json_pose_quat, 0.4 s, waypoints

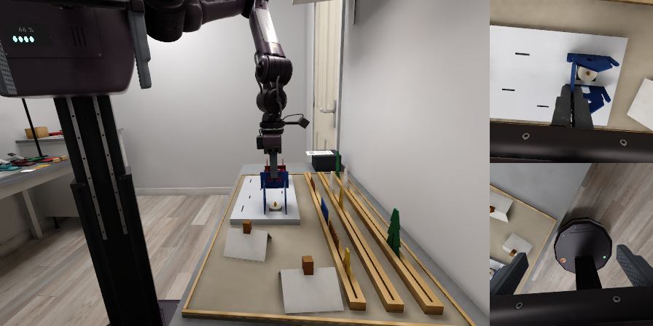R 438 69 378, 0 0 -100, 0 -100 0, 110. L 185 460 126, 0 0 -100, 83 -56 0, 2. Base. Camera 739 104 349, -87 41 -27, 45 89 -7
{"right": {"position": [0.438, 0.069, 0.378], "rotation": [0.001, 1.000, 0.000, -0.001], "gripper": 0.110}, "left": {"position": [0.185, 0.460, 0.126], "rotation": [0.001, -0.882, -0.470, -0.001], "gripper": 0.002}, "base": [0.000, 0.000, 0.000]}

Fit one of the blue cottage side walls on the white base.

{"right": {"rotation": [0.001, 1.000, 0.000, 0.000]}, "left": {"position": [0.184, 0.460, 0.107], "rotation": [-0.005, -0.882, -0.471, -0.001], "gripper": 0.000}, "base": [0.000, 0.000, -0.001]}
